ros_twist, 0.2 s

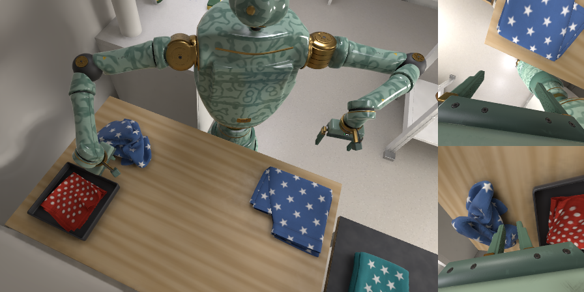R 296 -540 114, -33 0 -94, 83 -48 -29, 24. L 319 311 227, -1 0 -100, -27 -96 0, 108. Base. Camera 805 -198 1090, -50 8 -86, 7 100 5

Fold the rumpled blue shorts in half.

right_twist: {linear: {x: -0.002, y: 0.042, z: -0.069}, angular: {x: 0.27, y: 0.36, z: 0.50}}
right_gripper: {position: 0.023}
left_twist: {linear: {x: 0.000, y: 0.000, z: 0.000}, angular: {x: 0.00, y: 0.00, z: 0.00}}
left_gripper: {position: 0.108}
cmd_vel: {linear: {x: 0.000, y: 0.000}, angular: {z: 0.00}}
